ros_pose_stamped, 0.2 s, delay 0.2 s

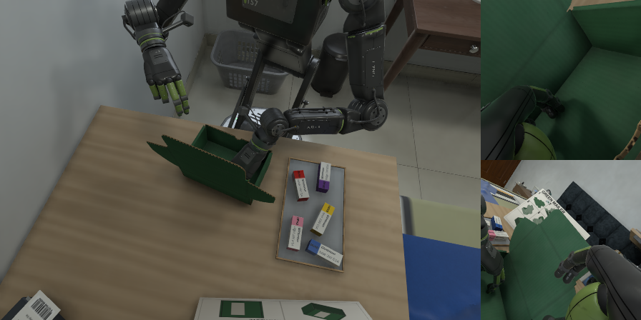R 462 -66 257, 28 30 -91, 55 73 41, 51, tips 15 14 124, 24 80 125, 7 80 125, -10 40 66, -21 40 59. L 459 113 16, 1 -1 -100, -95 32 -1, 77, tips 14 1 124, 24 -90 125, 6 -90 124, -10 -40 65, -21 -39 58. Base. Camera 778 271 798, -41 -20 -89, -48 88 2
right_pose: {position: {x: 0.4623, y: -0.0663, z: 0.2569}, orientation: {x: 0.317, y: 0.925, z: 0.192, w: 0.083}}
right_gripper: {position: 0.0512}
right_thumb: {thumb_x: 0.0146, thumb_y: 0.0139, thumb_z: 0.1243}
right_index: {index_x: 0.0240, index_y: 0.0800, index_z: 0.1254}
right_middle: {middle_x: 0.0067, middle_y: 0.0803, middle_z: 0.1252}
right_ring: {ring_x: -0.0099, ring_y: 0.0400, ring_z: 0.0665}
right_little: {little_x: -0.0215, little_y: 0.0395, little_z: 0.0593}
left_pose: {position: {x: 0.4593, y: 0.1128, z: 0.0162}, orientation: {x: -0.585, y: 0.811, z: -0.005, w: 0.002}}
left_gripper: {position: 0.0766}
left_thumb: {thumb_x: 0.0138, thumb_y: 0.0014, thumb_z: 0.1240}
left_index: {index_x: 0.0237, index_y: -0.0905, index_z: 0.1253}
left_middle: {middle_x: 0.0062, middle_y: -0.0900, middle_z: 0.1244}
left_ring: {ring_x: -0.0099, ring_y: -0.0401, ring_z: 0.0648}
left_little: {little_x: -0.0214, little_y: -0.0388, little_z: 0.0579}
base: {forward: 0.0000, left: 0.0000, turn_left: 0.000}

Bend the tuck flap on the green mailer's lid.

right_pose: {position: {x: 0.4786, y: -0.0623, z: 0.2905}, orientation: {x: 0.432, y: 0.876, z: 0.214, w: 0.010}}
right_gripper: {position: 0.0515}
right_thumb: {thumb_x: 0.0147, thumb_y: 0.0139, thumb_z: 0.1243}
right_index: {index_x: 0.0240, index_y: 0.0797, index_z: 0.1255}
right_middle: {middle_x: 0.0066, middle_y: 0.0798, middle_z: 0.1252}
right_ring: {ring_x: -0.0100, ring_y: 0.0401, ring_z: 0.0662}
right_little: {little_x: -0.0209, little_y: 0.0396, little_z: 0.0588}
left_pose: {position: {x: 0.4554, y: 0.1154, z: 0.0004}, orientation: {x: -0.586, y: 0.810, z: -0.003, w: 0.001}}
left_gripper: {position: 0.0616}
left_thumb: {thumb_x: 0.0149, thumb_y: -0.0044, thumb_z: 0.1247}
left_index: {index_x: 0.0237, index_y: -0.0908, index_z: 0.1258}
left_middle: {middle_x: 0.0062, middle_y: -0.0909, middle_z: 0.1254}
left_ring: {ring_x: -0.0099, ring_y: -0.0401, ring_z: 0.0650}
left_little: {little_x: -0.0209, little_y: -0.0394, little_z: 0.0575}
